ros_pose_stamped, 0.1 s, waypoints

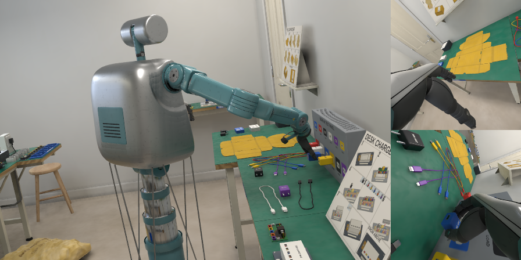R 419 -538 881, 28 -31 -91, 71 70 -2, 30, tips 15 23 124, 24 68 125, 7 69 125. L 375 165 1015, 0 0 -100, -100 0 0, 96, tips 15 12 123, 21 -106 124, 4 -106 125. Base. Camera -1151 -1555 1424, 67 72 -20, 70 -69 -15
right_pose: {position: {x: 0.4188, y: -0.5379, z: 0.8811}, orientation: {x: 0.376, y: 0.901, z: -0.091, w: 0.195}}
right_gripper: {position: 0.0303}
right_thumb: {thumb_x: 0.0149, thumb_y: 0.0233, thumb_z: 0.1244}
right_index: {index_x: 0.0238, index_y: 0.0684, index_z: 0.1253}
right_middle: {middle_x: 0.0067, middle_y: 0.0687, middle_z: 0.1251}
left_pose: {position: {x: 0.3752, y: 0.1649, z: 1.0148}, orientation: {x: 0.707, y: -0.707, z: 0.000, w: 0.000}}
left_gripper: {position: 0.0960}
left_thumb: {thumb_x: 0.0151, thumb_y: 0.0120, thumb_z: 0.1231}
left_index: {index_x: 0.0212, index_y: -0.1057, index_z: 0.1242}
left_middle: {middle_x: 0.0041, middle_y: -0.1062, middle_z: 0.1253}
base: {forward: 0.0000, left: 0.0000, turn_left: 0.000}

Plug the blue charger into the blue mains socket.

right_pose: {position: {x: 0.4240, y: -0.5401, z: 0.8799}, orientation: {x: 0.377, y: 0.899, z: -0.088, w: 0.206}}
right_gripper: {position: 0.0158}
right_thumb: {thumb_x: 0.0175, thumb_y: 0.0481, thumb_z: 0.1171}
right_index: {index_x: 0.0221, index_y: 0.0549, index_z: 0.1215}
right_middle: {middle_x: 0.0059, middle_y: 0.0572, middle_z: 0.1209}
left_pose: {position: {x: 0.3751, y: 0.1650, z: 1.0148}, orientation: {x: 0.707, y: -0.707, z: 0.000, w: 0.000}}
base: {forward: -0.0003, left: 0.0002, turn_left: 0.000}
